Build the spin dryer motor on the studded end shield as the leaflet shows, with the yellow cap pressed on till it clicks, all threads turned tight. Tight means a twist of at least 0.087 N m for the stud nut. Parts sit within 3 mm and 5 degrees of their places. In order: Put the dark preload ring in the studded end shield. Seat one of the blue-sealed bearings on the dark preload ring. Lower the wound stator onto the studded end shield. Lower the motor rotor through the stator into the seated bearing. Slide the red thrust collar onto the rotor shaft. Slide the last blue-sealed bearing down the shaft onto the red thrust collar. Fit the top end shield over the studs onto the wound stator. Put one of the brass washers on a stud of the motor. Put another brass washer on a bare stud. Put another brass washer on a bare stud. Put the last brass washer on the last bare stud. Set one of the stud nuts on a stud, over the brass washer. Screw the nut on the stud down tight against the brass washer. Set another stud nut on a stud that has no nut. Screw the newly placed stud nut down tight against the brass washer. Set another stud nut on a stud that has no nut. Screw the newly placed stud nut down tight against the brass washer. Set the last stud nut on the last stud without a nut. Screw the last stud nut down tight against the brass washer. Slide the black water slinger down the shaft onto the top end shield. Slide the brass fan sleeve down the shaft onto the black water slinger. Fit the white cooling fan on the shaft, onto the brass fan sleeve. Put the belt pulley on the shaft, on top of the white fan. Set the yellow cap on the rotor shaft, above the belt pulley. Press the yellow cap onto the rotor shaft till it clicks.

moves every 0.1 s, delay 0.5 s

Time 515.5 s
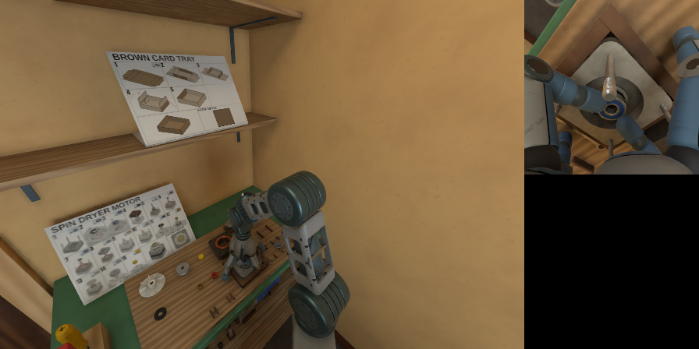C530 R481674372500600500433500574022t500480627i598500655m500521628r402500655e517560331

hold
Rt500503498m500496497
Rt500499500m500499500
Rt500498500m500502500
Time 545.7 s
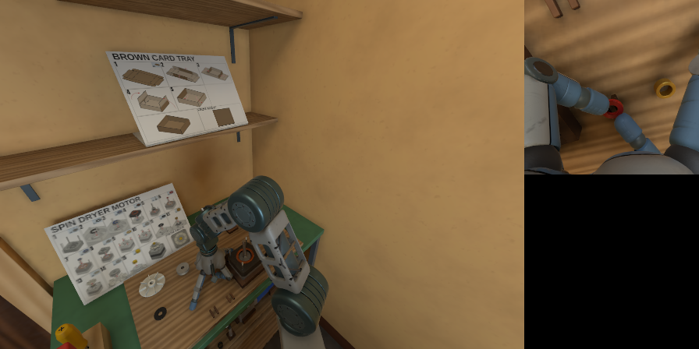C530 R452679360500600500409500541015t500483627i621500640m500518627r378500640e495564331

R520458508500512500500t500505496i495500504m500492493r507500505e529493490
R528463512499512499500i494500504r507500504e530495492
R536470515499513499500i493500504r503500502e529496493
R539476516500513500500i492500504
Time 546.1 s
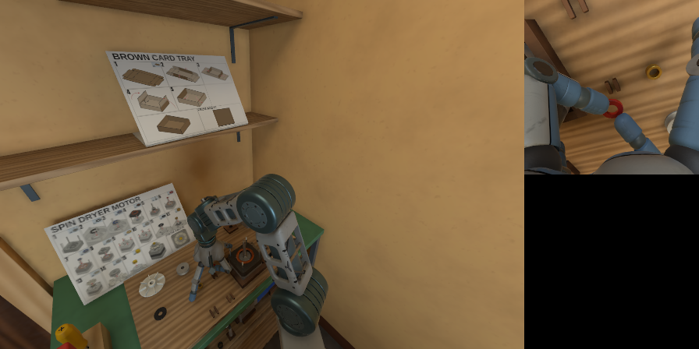C530 R452666360500600500410500544015t500483627i612500647m500518627r388500647e501561327

R538481515500511500500i493500504r502500501
R534484514500510499500i495500503r501500500
R526488511500508499500
R519491508500506499500i498500501r502500501
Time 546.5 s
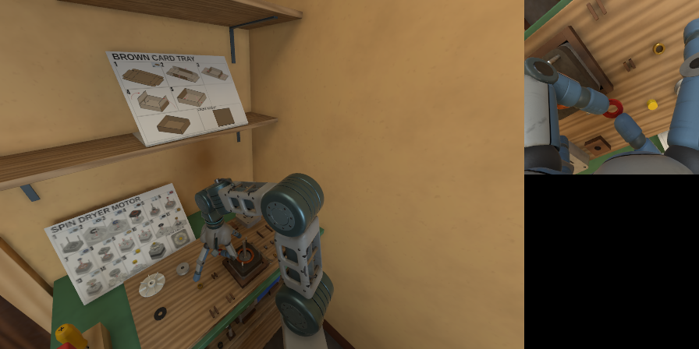C530 R460650363500600500418499557015t500483628i607500651m500518627r394500652e513557322

R511495504r504500502
hold
R500500500
Rr503500501
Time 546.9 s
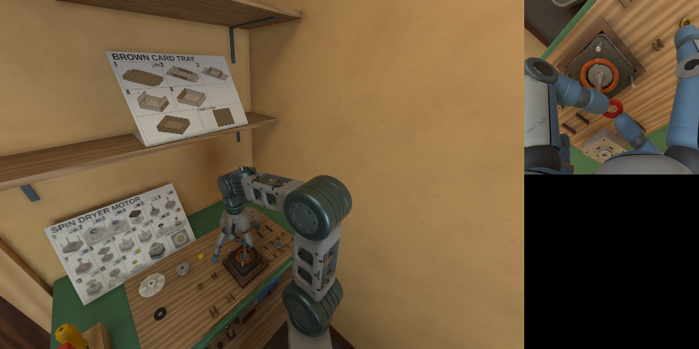C530 R477640370500600501430499572015t500483628i599500655m500518627r397500653e524556319

hold
R500502500
R500504500
R500505500
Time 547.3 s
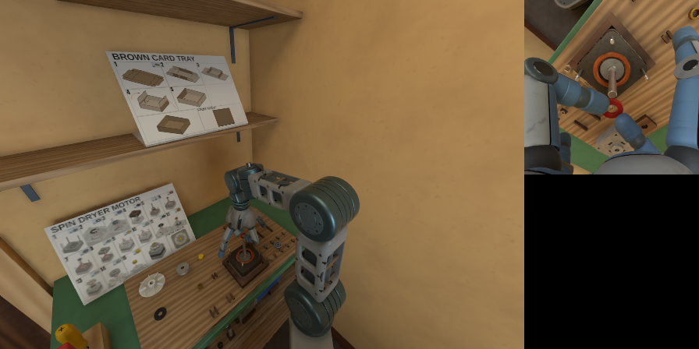C530 R482638372500600501433500574015t500483628i597500656m500518627r400500655e526556318

R500505500
R500506500
R500506500
R500505500
R500505499
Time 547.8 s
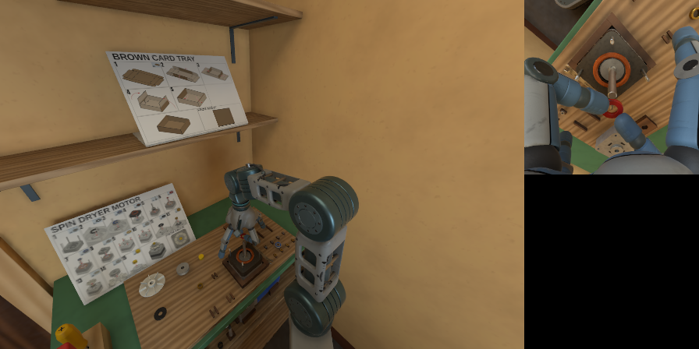C530 R481639372500600501433500574015t500483628i597500656m500518627r402500656e526556318

R500506499
R500506500
R500506500
R500505500
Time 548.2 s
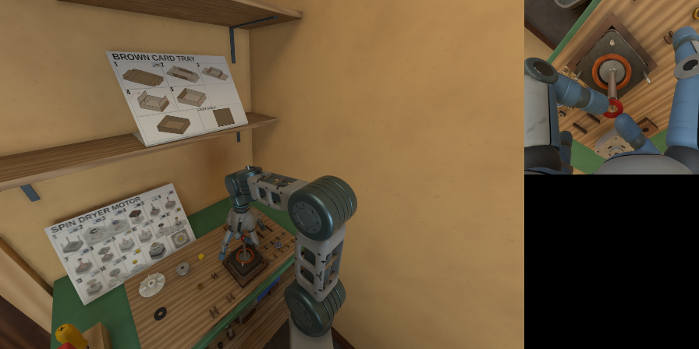C530 R481642372500600501433500574015t500483628i597500656m500518627r402500656e526556318

R500505500
R500505500
R500503500
hold
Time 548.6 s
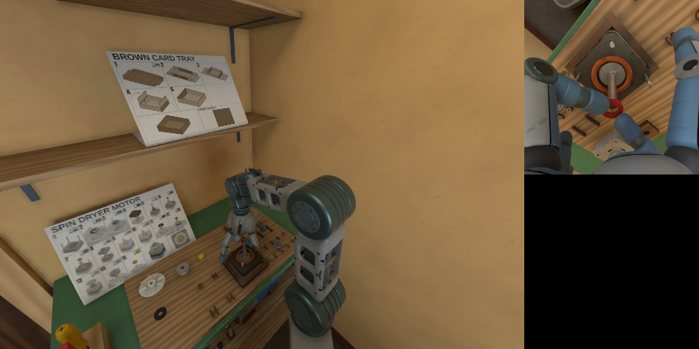C530 R481644372500600501433500574015t500483628i597500656m500518627r402500656e525556319

R500500500
hold
R500502500
R500509500
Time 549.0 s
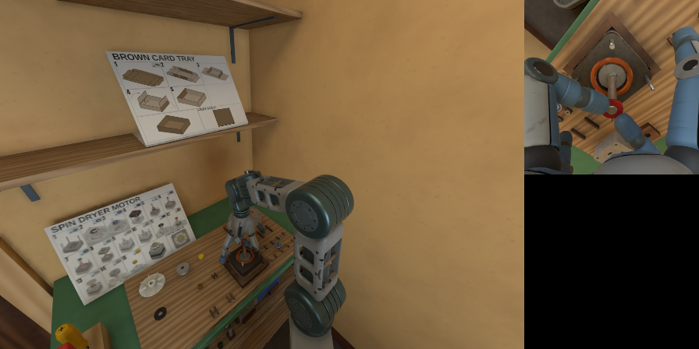C530 R481647372500600501433500574015t500483628i597500656m500518627r402500656e525556320

R500516500
R500521500
R500523500
R500524500
R500522500
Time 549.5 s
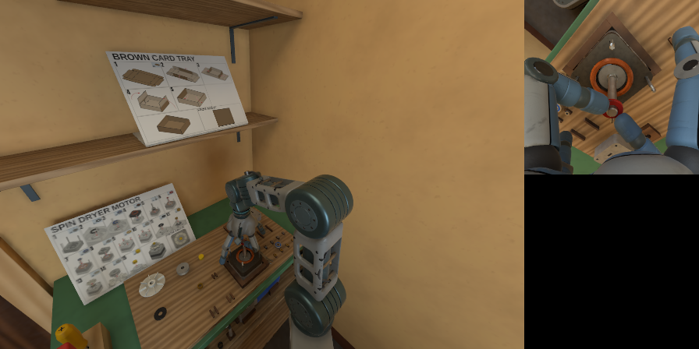C530 R481647372500600501433500574015t500483628i597500656m500518627r402500656e525556320

R500518500
R500512500
R500506500
hold
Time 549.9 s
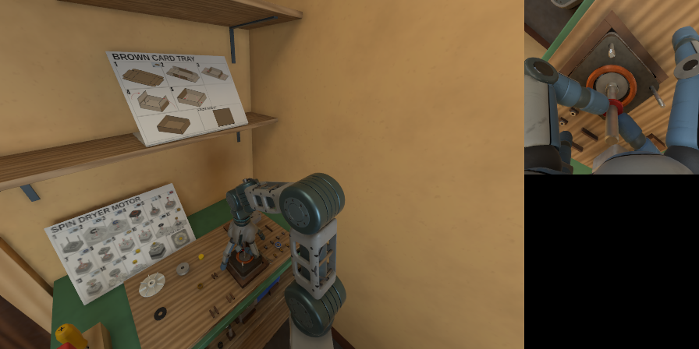C530 R481656372501600500433500574015t500483628i597500656m500518627r402500656e522557323

hold
hold
Rt500502498m500496497
Rt500499500m500501500
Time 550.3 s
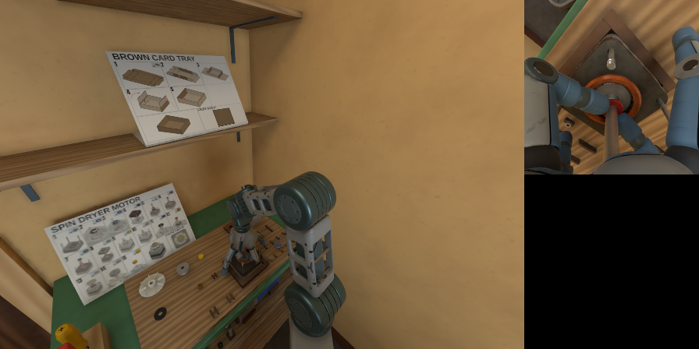C530 R481664372501600500433500574015t500483628i597500656m500518627r402500656e519558326

Rt500497500m500503500
R500498500t500495500m500505500
R500489500t500492500i509500495m500507500r491500496
R500478500i515500491r483500490
R500467500i518500489r482500489
R501460500i517500488r486500490
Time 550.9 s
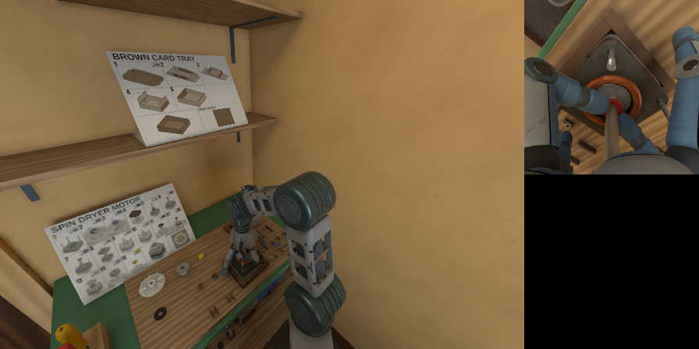C530 R481664372500600501433500574016t500483627i597500656m500518627r402500656e519558326

R505461503499496500500i513500490r488500491
R511469507499490500500i509500493r492500493
R520491514499480500500r494500495
R527511519500470500500i503500498
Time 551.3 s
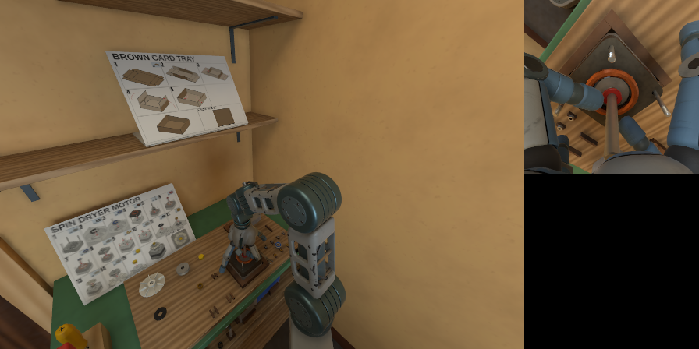C530 R481658372500600501433500574030t500475627i607500651m500524627r392500650e521557324

R530521521500465500500
R530522520500465499500
R529523519501465499500
R529523519501465500500
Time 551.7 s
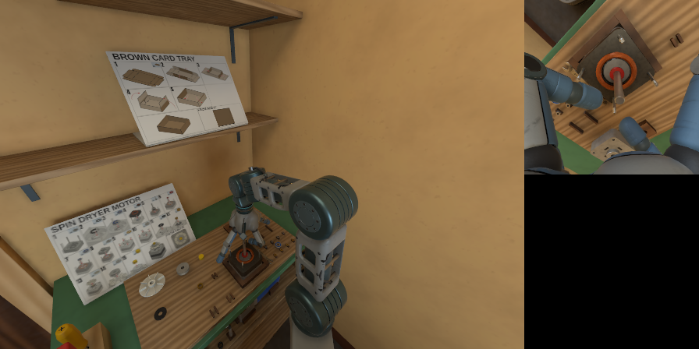C530 R484644373500600500428500569032t500474627i621500641m500525627r379500641e526556319

R530523520501465500500
R529523520501465500500
R527523518501467500500
R524522516501469500500
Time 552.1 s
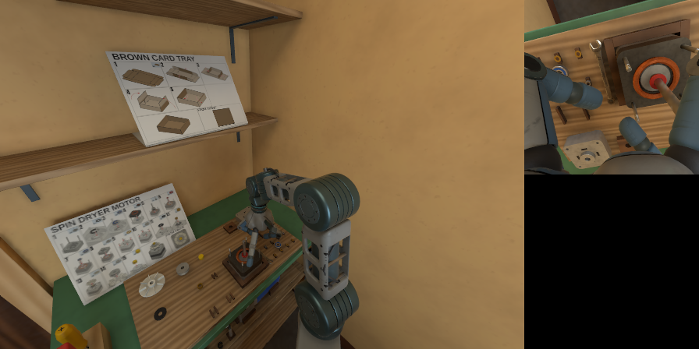C530 R497652382500600499402500520032t500474627i624500638m500525627r376500639e529557324

R518520512501475499500
R511517508501481499500
R505509504500490500500
R502503501500497500500
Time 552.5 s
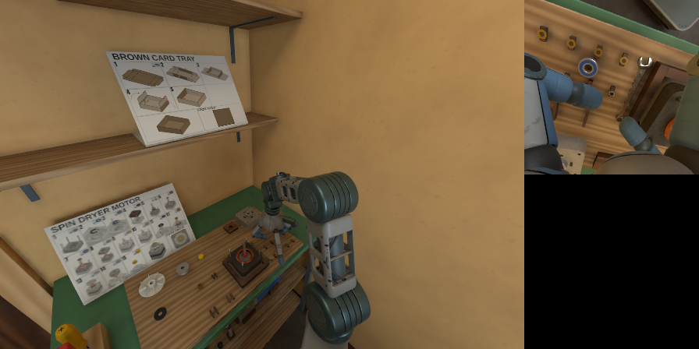C530 R510662391500600500405499468032t500474627i624500638m500525627r376500639e533560332

hold
hold
R500507500
R500514499
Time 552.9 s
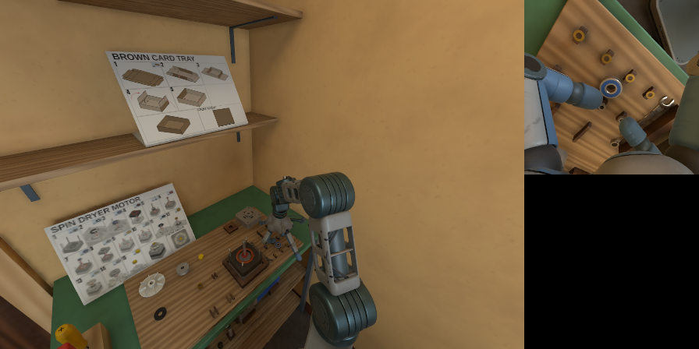C530 R517669395500600500421500439032t500474627i624500638m500525627r376500639e535564338

R500519499
R500518500
R500515500
R500511500501500500500
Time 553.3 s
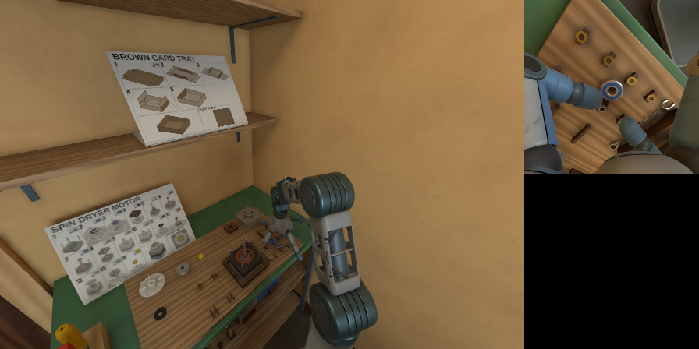C530 R517671396500600500423500437032t500474627i624500638m500525627r376500639e535564339

R500506500
hold
hold
Rt500505500m500495500
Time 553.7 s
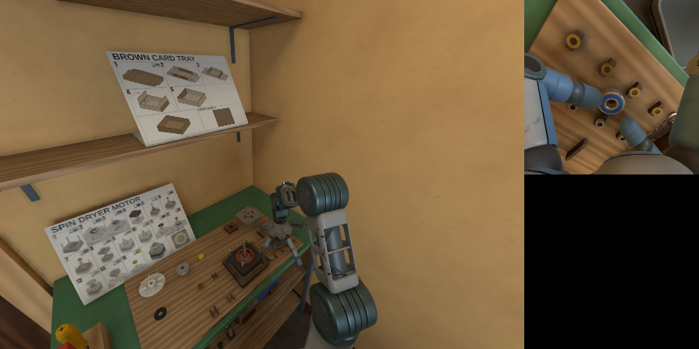C530 R517678395500600500422500437032t500474627i624500638m500525627r376500639e534566342

hold
Rt500505500m500495500
Rt500505500m500495500
R500501500t500500499m500499500
Rt500501498i499500501m500497497r502500501
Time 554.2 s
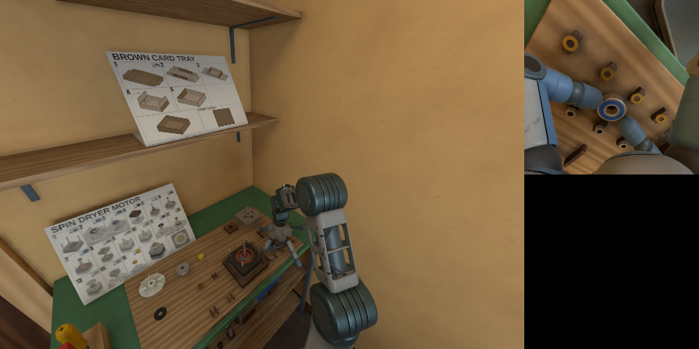C530 R517680395499600501422500437032t500474627i624500638m500525627r375500638e534567343

Ri497500503r504500503
Rt500503499i496500504m500496498r505500505
R500496500t500503499i496500504m500496498r506500505
R500486500i496500504m500496497r507500506
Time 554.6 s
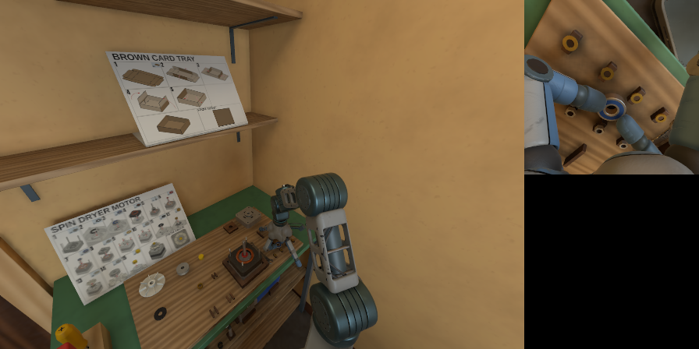C530 R517680396499600501422500437022t500480628i624500638m500521628r375500638e534567343

R498474499t500503497i496500503m500495496r507500506e505494487
R495463497t500504497i496500503m500494495r507500505
R489458491i496500503r507500505
R477459485499499500500i493500505m500493495r507500505
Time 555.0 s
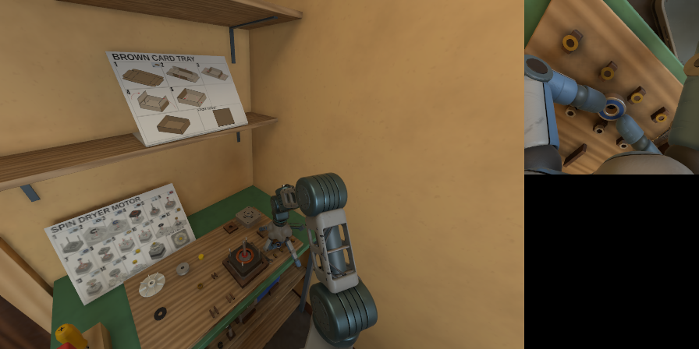C530 R517680395499600501422500437022t500479627i621500641m500520627r376500638e534567343

R468464479499498500500t500505496i493500505m500492494r507500505
R464468476499498500500i493500505r507500505
R462470475499498500500i494500504m500491493r507500504
R461471475i495500503r506500503
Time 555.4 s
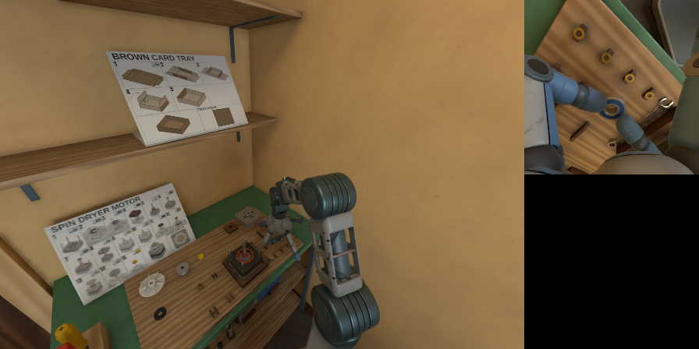C530 R516670395500600501422500437022t500480627i617500645m500520628r384500644e535564338

R462472475500498500500
R464474476i497500502r505500503
R470478480499499500500i497500502r505500503
R477484485499499500500
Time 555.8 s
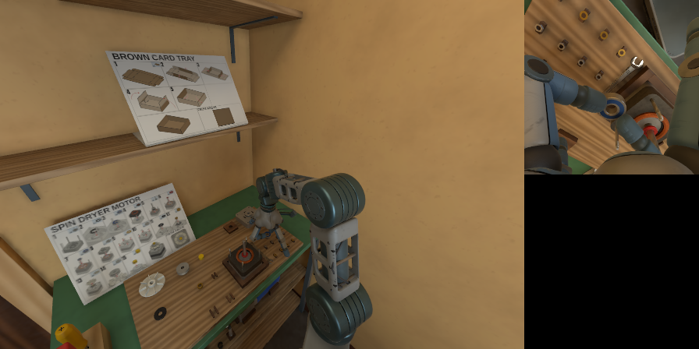C530 R502652385500600501424500435021t500480627i609500650m500520628r393500651e534559327

R485490491i499500500
R494495496
hold
Ri498500501
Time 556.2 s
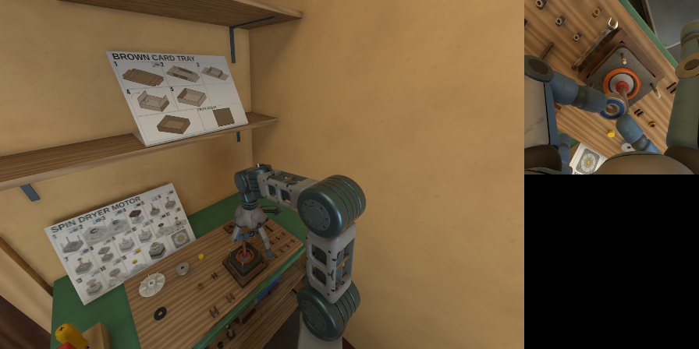C530 R486640375500600501425501434021t500480627i605500653m500520628r399500654e531557320

Ri496500502
R500501500
R500503501
R500505501
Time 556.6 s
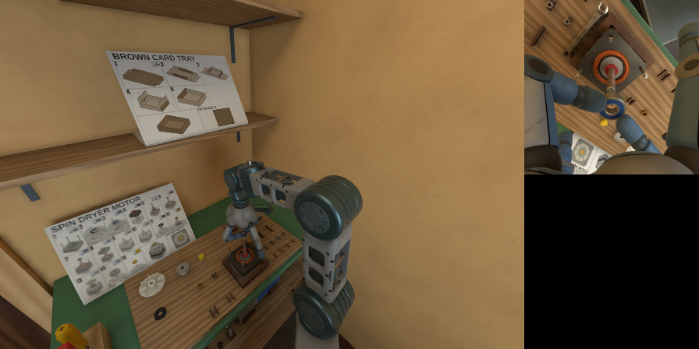C530 R481636372500600501426501433021t500480627i603500654m500520628r402500656e529556319

R501505500i498500501
R501505500
R500505500
R500505500
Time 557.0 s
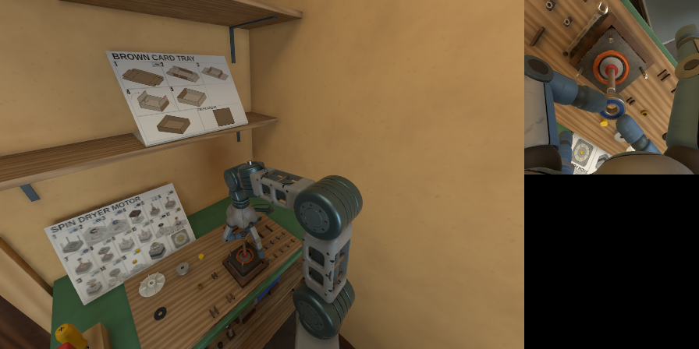C530 R481637372500600500426500433021t500480627i600500655m500520628r402500656e529556319

R500505500
R500506500
R500506500
R500506500
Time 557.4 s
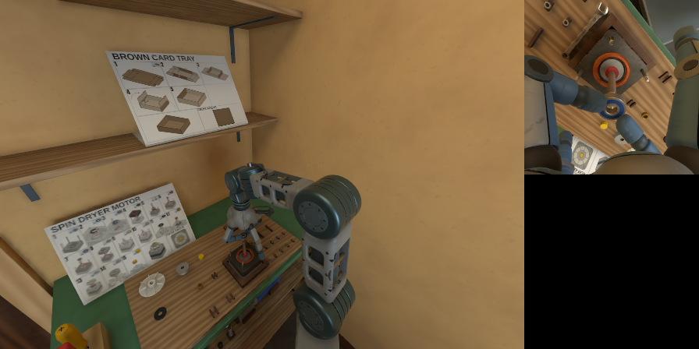C530 R481639372500600500426500433021t500480627i598500656m500520628r402500656e528556320

R500505500
R500505500
R500505500
R500505500
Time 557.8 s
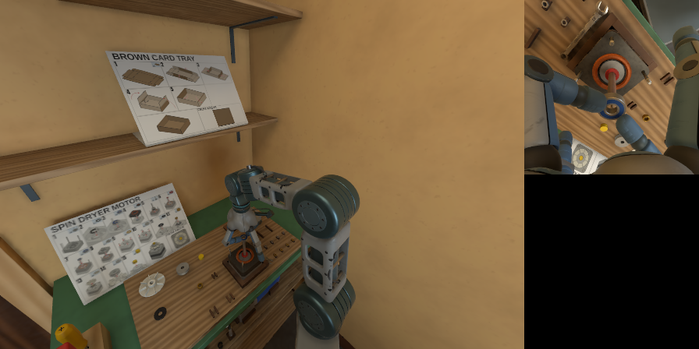C530 R481642372500600500426500433021t500480627i598500656m500520628r402500656e528557320

R500504500
hold
hold
R500507500
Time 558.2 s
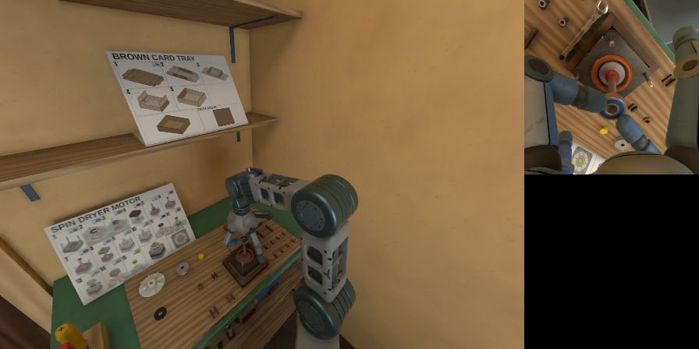C530 R481644372500600500426500433021t500480627i598500656m500520628r402500656e528557321

R500516500
R500521500
R501523500
R501523500
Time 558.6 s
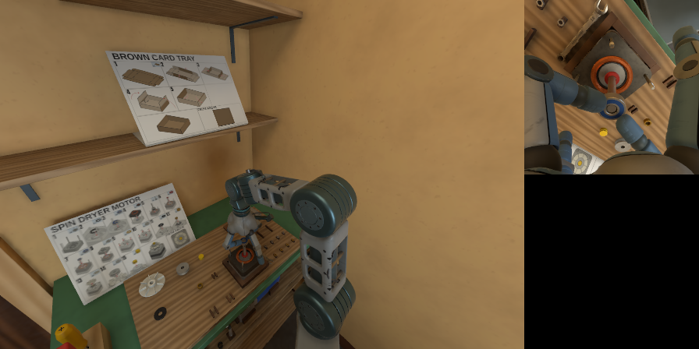C530 R481645372500600500426500433021t500480627i598500656m500520628r402500656e527557321

R500523500
R500518500
R500513500
hold
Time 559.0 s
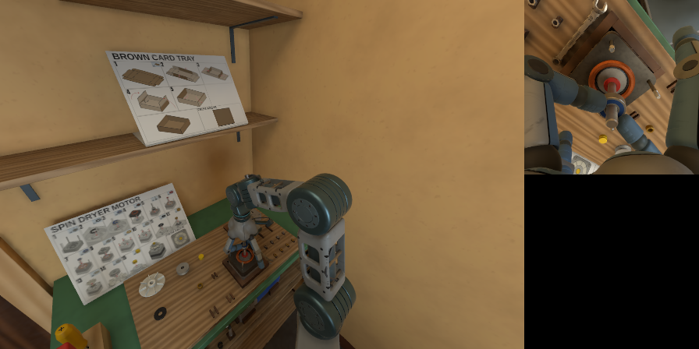C530 R481652372500600500426500433021t500480627i598500656m500520628r402500656e526557323

R500502500
hold
hold
Rt500503498m500495496
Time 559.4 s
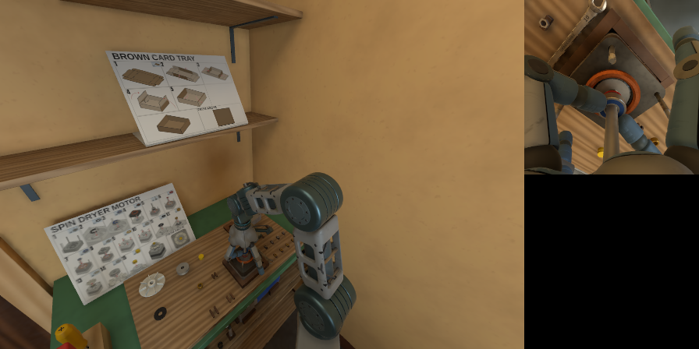C530 R481661372500600500426500433021t500480627i598500656m500520628r402500656e523559326

R500500500500499500500t500499500m500500499
Rt500498500m500502500
R500499500500500500500t500495500m500505500
R500490500t500495500i507500496m500506500r492500496
R500480500i515500491r485500491
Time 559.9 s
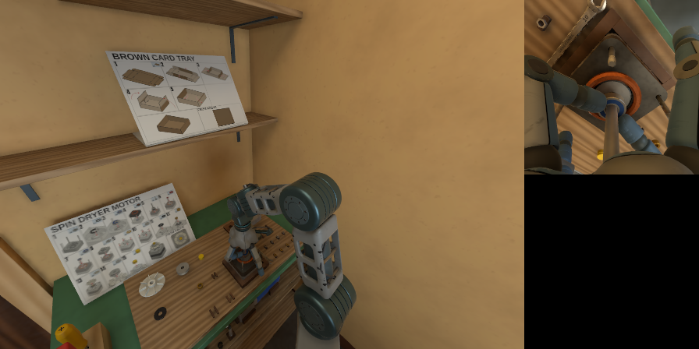C530 R481662372500600500426500433021t500480627i598500656m500520628r402500656e522559327

R500473499i517500490r485500491
R500472500i517500489r487500491
R500482500i513500490r487500490
Rr489500491
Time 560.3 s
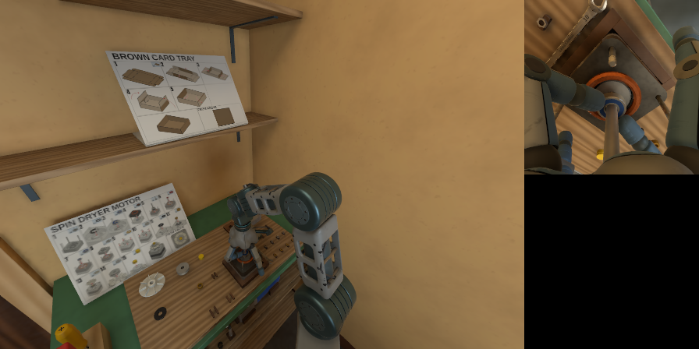C530 R481662372500600500426500433027t500476627i598500656m500523628r402500656e523559326

Ri506500495
hold
hold
Rt500493511i497500503m500507511r503500503
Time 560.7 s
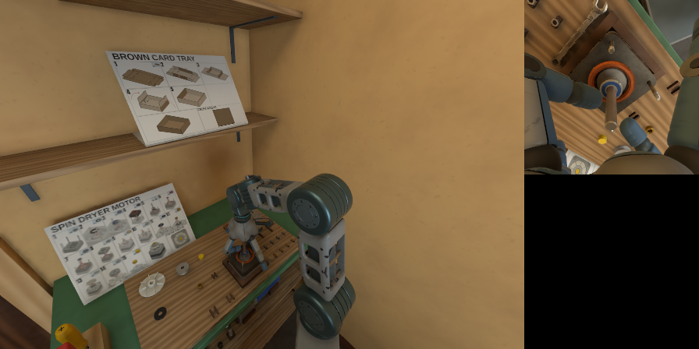C530 R481651372500600501426500433033t500474627i616500645m500526627r386500646e526557323

Rt500475525i487500510m500527526r513500510
Rt500454530i477500516m500552531r523500516
Rt500442519i474500516m500559520r526500516
Ri480500510
Ri489500505m500524498r511500505
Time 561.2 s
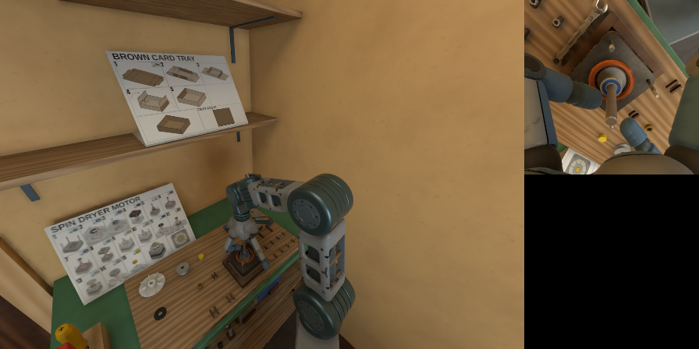C530 R481650372500600500426500433033t500474627i623500639m500526627r377500639e526557322

Rt500493498
Rm500503499
R500498501t500505499i493500500m500494500r506500500
R500489506t500511500i488500500m500488500r512500500
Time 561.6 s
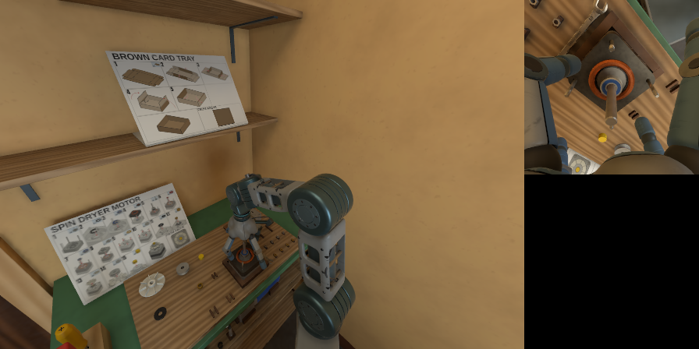C530 R481650372500600500426500433121t500430659i605500652m500570659r396500653e526557322

R500482514t500512500i488500500m500488500
R500486527500499500500t500511500i489500500m500489500r511500500
R499496540t500511500i489500500m500489500r511500500
R499505547500499499500t500511500i489500500m500489500r511500500
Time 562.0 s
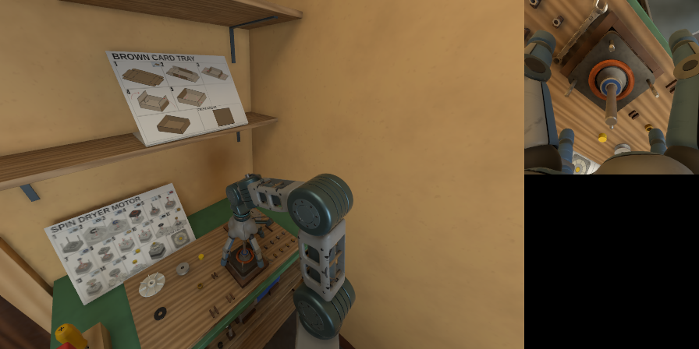C530 R481650372500600500426500433160t500407658i594500657m500593658r406500658e526557322

R499510548500498500500t500510500i489500500m500489500r510500500
R499512548t500504500i496500500m500497500r503500500
R500513549501499500500t500503500i496500500m500496500r503500500e487522536
R499513549501499500500t500500499i499500500m500500499r499500500
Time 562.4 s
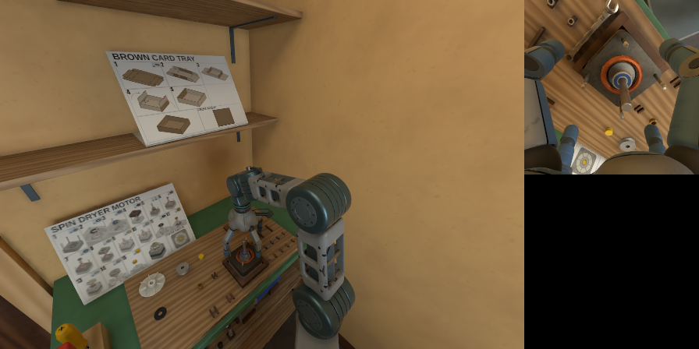C530 R481645379500600501426500432141t500420658i581500658m500581658r419500658e525558325

R499513548501498500500t500504500i494500500m500494500r506500500
R499513548t500501500i498500500m500498500r503500500
R499512548501499500500t500505500i493500500m500493500r506500500
R499511545t500499500i501500500m500501500r501500500
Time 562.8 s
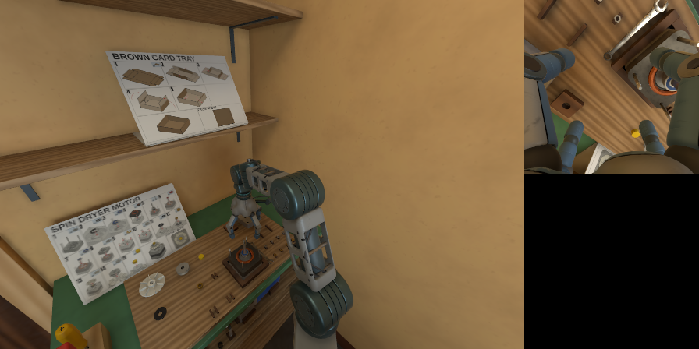C530 R481648399500600499428499431118t500432658i570500658m500569658r429500658e517564340

R498511540502499500500
R498509531
R499506522501499500500
R500503512
